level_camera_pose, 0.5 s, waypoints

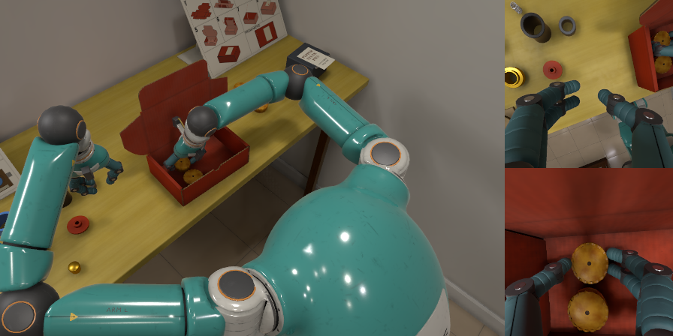R -156 855 709, -31 92 23, 73 8 68, 45, tips 0 -31 145, 12 31 147, -12 31 146. L -303 711 521, -2 97 22, 92 -7 39, 23, tips 0 21 145, 12 -19 146, -12 -19 146. Base. Camera 883, 4 78 63, 100 -5 0
R461714427469592523573508568045t500500500i500500500m500500500 L424678380498597522592493539023t500500500i500500500m500500500 B500500500

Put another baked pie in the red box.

R461714427469592523573508568059t500493500i500507500m500507500 L424678380498597522592493539024
